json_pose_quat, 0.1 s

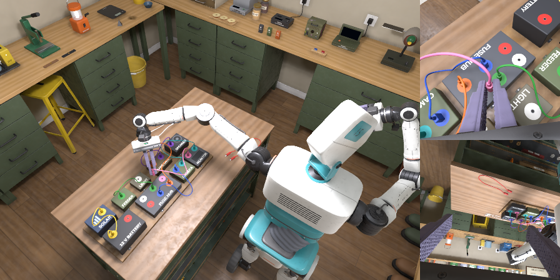R 382 21 381, -15 78 -61, -98 -19 0, 128. L -198 658 136, -35 -47 -81, -80 59 0, 11. Base. Camera -679 -2 1325, 52 36 -77, 58 -82 1
{"right": {"position": [0.382, 0.021, 0.381], "rotation": [0.280, -0.693, 0.572, 0.338], "gripper": 0.128}, "left": {"position": [-0.198, 0.658, 0.136], "rotation": [0.275, 0.430, -0.849, 0.137], "gripper": 0.011}, "base": [0.000, 0.000, 0.000]}

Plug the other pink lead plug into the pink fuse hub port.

{"left": {"position": [-0.193, 0.657, 0.121], "gripper": 0.000}}
